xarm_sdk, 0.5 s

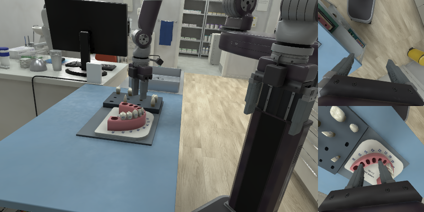R 435 -303 122, 0 0 -100, -15 99 0, 42. L 419 230 250, 0 0 -100, 0 100 0, 94. Base. Camera 873 443 439, -54 -75 -39, -82 56 8
right.set_servo_cartesian([435.2, -303.2, 122.4, 179.9, 0.2, -171.3])
right.set_gripper_position(382)
left.set_servo_cartesian([418.6, 229.7, 250.3, -180.0, -0.1, -180.0])
left.set_gripper_position(850)
base.move(0.0, 0.0, 0.0)

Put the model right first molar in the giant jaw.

right.set_servo_cartesian([357.1, -352.1, 122.1, 179.8, -0.1, -151.0])
right.set_gripper_position(437)
base.move(0.0, 0.1, 0.0)
